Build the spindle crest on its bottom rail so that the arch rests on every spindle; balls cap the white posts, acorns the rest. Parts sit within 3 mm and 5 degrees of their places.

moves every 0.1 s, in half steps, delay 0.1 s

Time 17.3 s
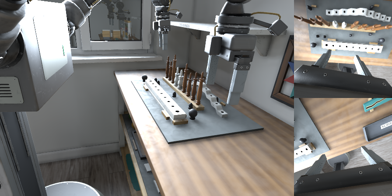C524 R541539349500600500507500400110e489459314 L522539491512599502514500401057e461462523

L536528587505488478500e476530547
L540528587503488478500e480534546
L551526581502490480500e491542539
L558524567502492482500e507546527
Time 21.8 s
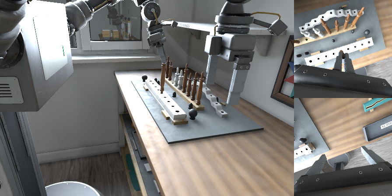C524 R541539349500600500507500400110e489459314 L521552465533594491474500404008e469471523

hold
hold
L500500500500500498516
hold
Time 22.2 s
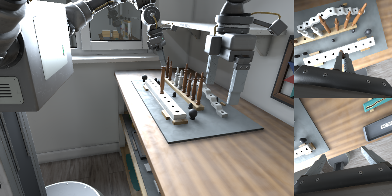C524 R541539349500600500507500400110e489459314 L521553465533594491474500404008e469472523

L500500500500500500500
hold
L502496498
L517474492
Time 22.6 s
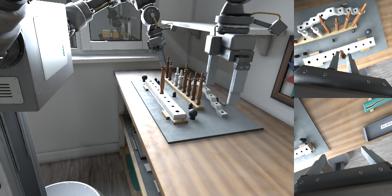C524 R541539349500600500507500400110e489459314 L521553465533594491474500404024e469472523

L536454482
L560464467
L580490453e544494433
L593508447e554504422
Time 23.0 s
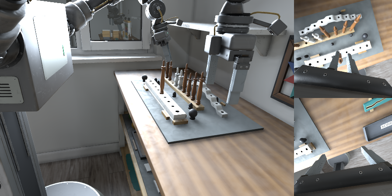C524 R540539349500600500507500400110e489459314 L530547461533594491474500404024e474469514

L595512445500500500506e554512418
L591514446e550518417
L587518450
L571526460
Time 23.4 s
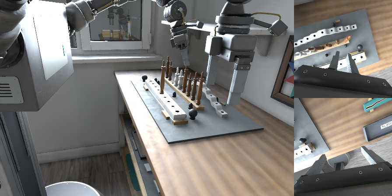C524 R541539349500600500507500400110e489459314 L551550449532594491473499404030e485472497

L553538474
L536546484
L523546493
L510530497
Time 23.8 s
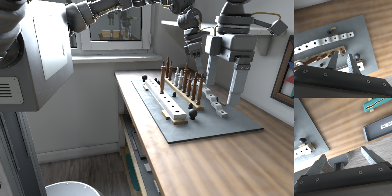C524 R541539349500600500507500400110e489459314 L560557445532594491474499404030e491480489

L504510498500500498500
hold
L498498500
L498500500500500500470
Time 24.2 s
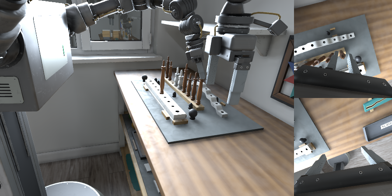C524 R541539349500600500507500400110e489459314 L561560445533594491474500404030e491481489

hold
L500500500
hold
hold
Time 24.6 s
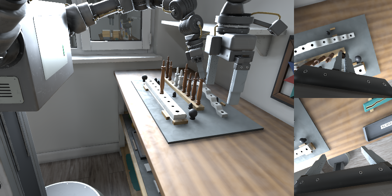C524 R541539349500600500507500400110e489459314 L561560445533594491474500404008e491481489

hold
L500496500
L500474500
L498448502
L483432504500506500500e477454507
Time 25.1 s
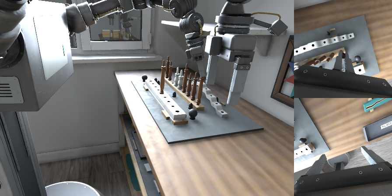C524 R541539349500600500507500400110e489459314 L560553445533594491473500404008e490478489

L465434508500512500500e471452525
L440456515500522500500e466462552
L421482521500532500500e463476574
L409496523500538502500e458486584
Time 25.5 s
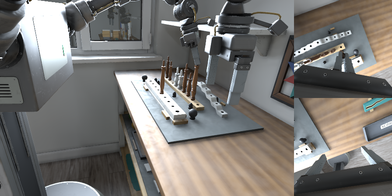C524 R541539349500600500507500400110e489459314 L549546447532594486460500409008e483470499

L404498525500540502500e456490581
L402500525500540502500e454496579
L407502521500538500500e455498571
L425516517500530500500
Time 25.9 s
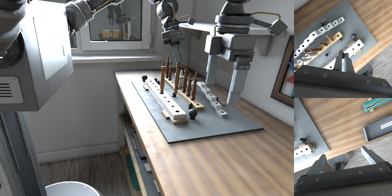C524 R541539349500600500507500400110e489459314 L530545451527594478436500423008e473469515

L448526514500520502500
L473524507500512502500
hold
hold
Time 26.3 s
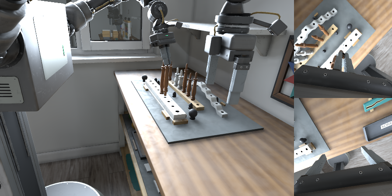C524 R541539349500600500507500400110e489459314 L523549453524594475429500430008e471471520

hold
L500514500
L500528500
L500538500
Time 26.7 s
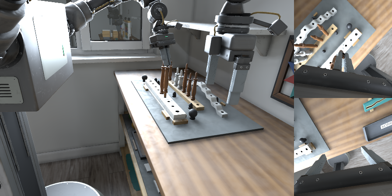C524 R540539349500600500507500400110e489459314 L523552453524594475429500430008e472472520

L500534500
L500522500
hold
hold
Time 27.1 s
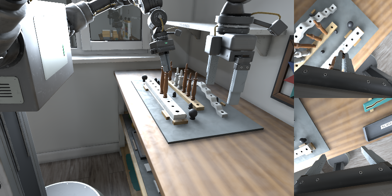C524 R540539349500600500507500400110e489459314 L523557453525594475429500430008e473475520

hold
L500502500500500502516
hold
hold
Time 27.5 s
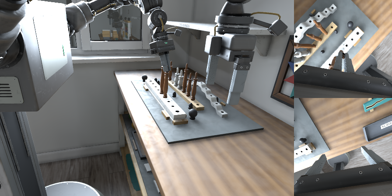C524 R541539349500600500507500400110e489459314 L523557453524594475429500430010e473475520

hold
hold
hold
L502494498
L505466495500498500500
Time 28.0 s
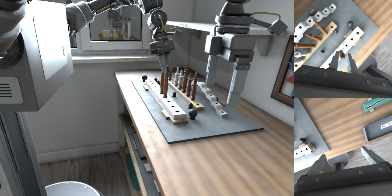C524 R541539349500600500507500400110e489459314 L523557453524594475429500430024e473475520

L511440493500494500500e488460486
L517434510500484500500
L526450535500474500500
L537480561500468500500
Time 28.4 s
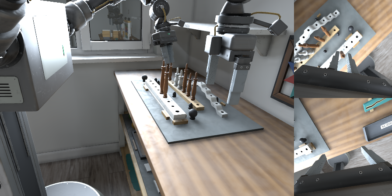C524 R540539349500600500507500400110e489459314 L527545455526594478437500423024e470469519

L547508578500466500506
L552522587500464500500
L552524585500464500500e498518516
L557522575502466500500
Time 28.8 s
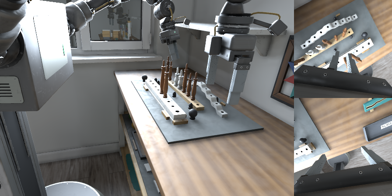C524 R541539349500600500507500400110e489459314 L538549475531594486461499408030e469472523

L561518562502472498500
L558528537500480498500
L548540516500486500500
L534546500
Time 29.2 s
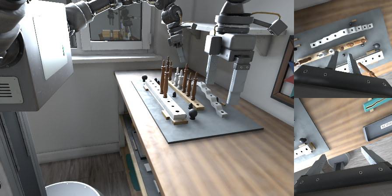C524 R541539349500600500507500400110e489459314 L549555482532594490474499404030e474477521

L523544495
L511528495
L502510498500500498500
hold
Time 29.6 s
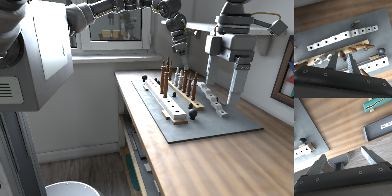C524 R541539349500600500507500400110e489459314 L551560481533594491474500403030e477481519

hold
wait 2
L500500500500500500470
hold
hold
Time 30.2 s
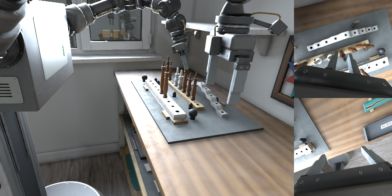C524 R541539349500600500507500400110e489459314 L551560481533594491474500403023e477481519

hold
hold
hold
L500484500
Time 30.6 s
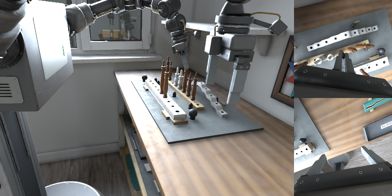C524 R541539349500600500507500400110e489459314 L551560481533594491474500403008e477481519

L500460500e493472491
L488438499
L464430496
L434444494
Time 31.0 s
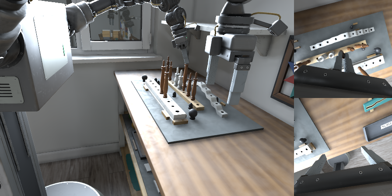C524 R541539349500600500507500400110e489459314 L547548480534594491474500403008e473474520

L408470491
L394492491e448484546
L389498489e449484542
L401508488
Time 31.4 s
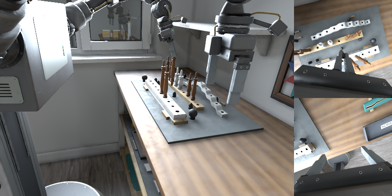C524 R541539349500600500507500400110e489459314 L525545478534594491474500403008e463470528

L427522491
L454528496
hold
hold
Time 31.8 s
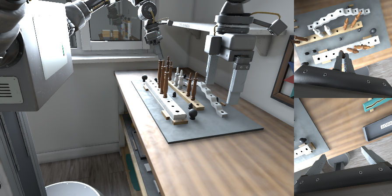C524 R541539349500600500507500400110e489459314 L517549477533594491474500403008e459472532

L500500498
hold
L498508498
L498520498
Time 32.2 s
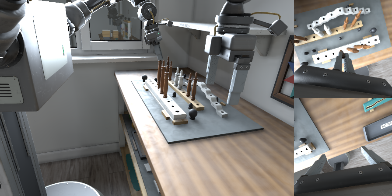C524 R541539349500600500507500400110e489459314 L517550477533594491474500403008e460472532

L500532500
L500536500
L498530500
hold
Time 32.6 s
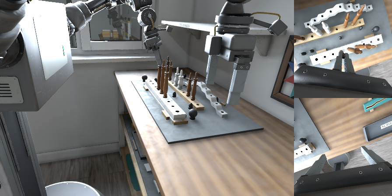C524 R541539349500600500507500400110e489459314 L517557477533594491474500403008e462476532

hold
hold
hold
L500500500500500502516
hold
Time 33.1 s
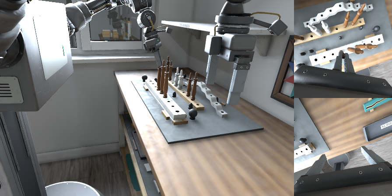C524 R541539349500600500507500400110e489459314 L517557477533594491474500403012e462476532

hold
hold
L508484499
L524458499500498500500e498472486
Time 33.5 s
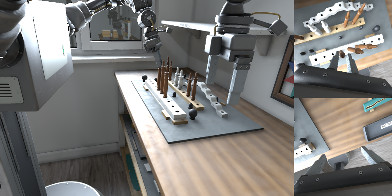C524 R541539349500600500507500400110e489459314 L518556477533594491474500403024e462476532

L540452517500492500500
L549472548500484498500
L541498579500478500500
L522508601500476500500
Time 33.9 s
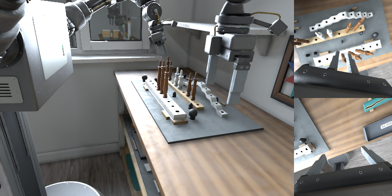C524 R540539349500600500507500400110e489459314 L525549483534594493481500402024e460474532

L505510609500476500506e461520542
L497508608500478498500e455518543
L495506606502480498500e457520539
L495508606502478500500e461522536
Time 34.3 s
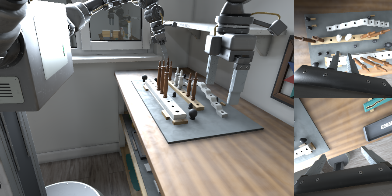C524 R541539349500600500507500400110e489459314 L526551505535594498498499400030e452478541

L497510610500478500500e464522532
L499510609500478500500
L505508607500478500500
L518508599502476500500
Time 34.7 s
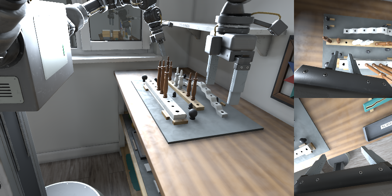C524 R541539349500600500507500400110e489459314 L525553528534594504513499401030e445483547

L533514576502480500500
L543528543502486500500
L541540515
L532548504
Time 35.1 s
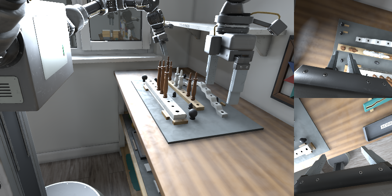C524 R541539349500600500507500400110e489459314 L533559541533594508525500403030e450486545

L518538502500498498500
L508520501
hold
hold
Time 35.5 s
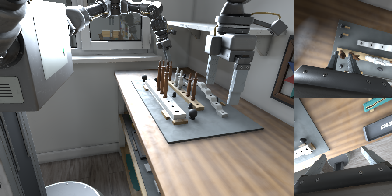C524 R541539349500600500507500400110e489459314 L535564542533594509526500403030e453489545

hold
hold
L500500500500500500470
hold
hold
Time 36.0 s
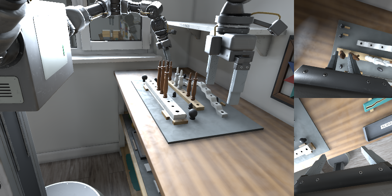C524 R541539349500600500507500400110e489459314 L535564542533594509526500403029e453489545

hold
hold
hold
L498496500
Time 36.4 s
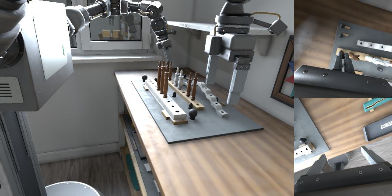C524 R541539349500600500507500400110e489459314 L535564542533594509526500403008e453489545

L498476500
L498452500
L488434497500504500500
L473432489500508500500
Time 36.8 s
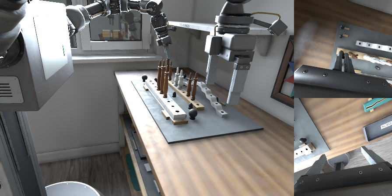C524 R541539349500600500507500400110e489459314 L534554541534594508524500403008e451485545

L453454468500514500500
L442482445500520502500
L449498423500526502500
L463500409500528500500
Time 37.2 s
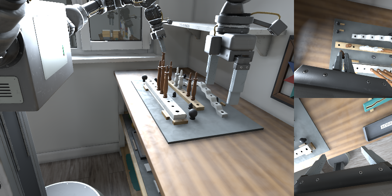C524 R540539349500600500507500400110e489459314 L524550531534594504512500401008e444484548

L472500400500528500500
L474498396500526502500
L474498396500526502500e518480482
L474500398498526500500e519478480
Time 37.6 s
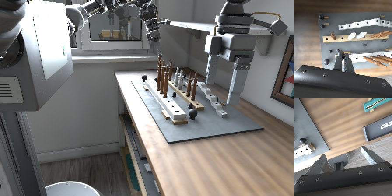C524 R541539349500600500507500400110e489459314 L518550508534594497491501400008e446481546

L474500398498526500500
L475502402498524500500
L483514425500520502500
L488526450500514502500
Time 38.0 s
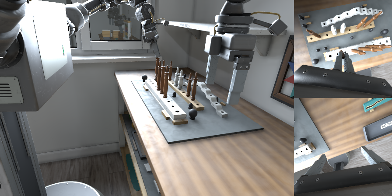C524 R541539349500600500507500400110e489459314 L514551490533594492475500403008e451478542

L495522475
hold
hold
hold
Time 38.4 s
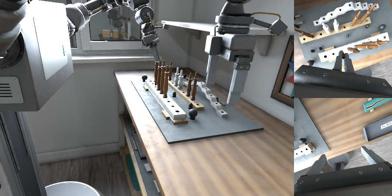C524 R541539349500600500507500400110e489459314 L514553489533594491474500403008e453479541

L500514498
L500528498
L500536500
L500534500
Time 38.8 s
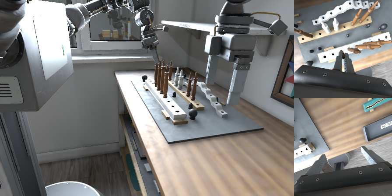C524 R541539349500600500507500400110e489459314 L514559488533594491474500403008e454482541

L500522500
hold
hold
L500500500500500500516
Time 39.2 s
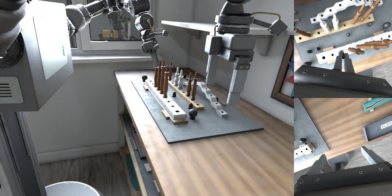C524 R541539349500600500507500400110e489459314 L514561488533594491474500403008e455483541

hold
hold
hold
L502494500
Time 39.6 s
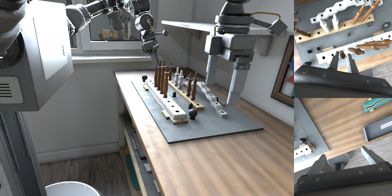C524 R541539349500600500507500400110e489459314 L514561488533594491474500404024e455483541

L516470500e499478492
L534450498
L560460485
L582484470
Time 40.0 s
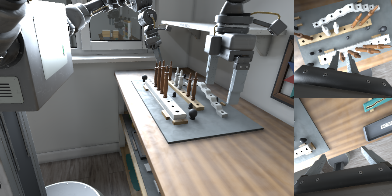C524 R540539349500600500507500400110e489459314 L523553487533594491474500404024e457479538

L587500448
L581502431500500498506e569488426
L574500420e566488417
L570500418
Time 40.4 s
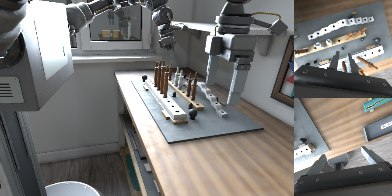C524 R541539349500600500507500400110e489459314 L538554475533594491474500404030e472477523

L568504418
L568508424
L558520440
L543532459
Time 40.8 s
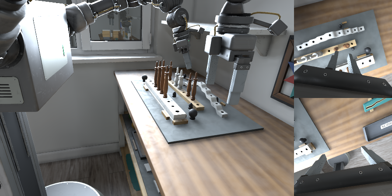C524 R541539349500600500507500400110e489459314 L553557459533594491474500404030e484479506

L531544478
L522544488
L512532497e509514491
hold
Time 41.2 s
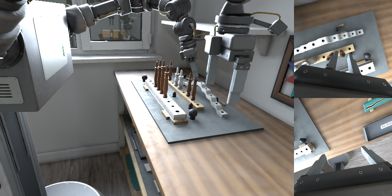C524 R541539349500600500507500400110e489459314 L557564457533594491474500404030e488484501

hold
hold
hold
hold
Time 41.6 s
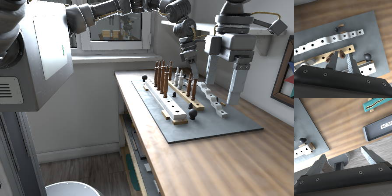C524 R541539349500600500507500400110e489459314 L558564457533594491474500404030e488484501

L500500500500500500470
hold
hold
hold
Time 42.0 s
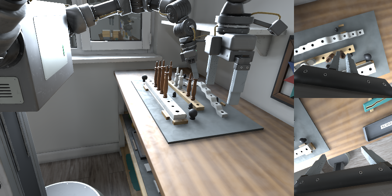C524 R541539349500600500507500400110e489459314 L558564457533594491474500404009e488484501

hold
hold
L500486500
L500460500
L492440497500502500500
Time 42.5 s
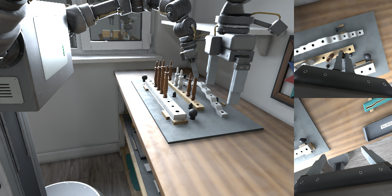C524 R541539349500600500507500400110e489459314 L558559457533594491474500404008e488482501

L477432491500508500500
L458446481500518500500
L441470473500528502500
L429490467500536502500e479482528
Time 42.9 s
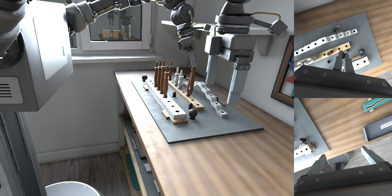C524 R540539349500600500507500400110e489459314 L550550453532594487463500407008e483475504

L424496465500538500500e479484528
L420498462500538500500e481488526
L420500462500540502500e485494522
L429508467500534502500e490498517
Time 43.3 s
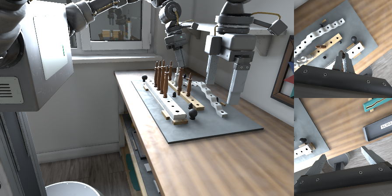C524 R541539349500600500507500400110e489459314 L532549444527594478436500423008e479473509

L447522475500526502500
L469524486500514500500
L487514494
hold
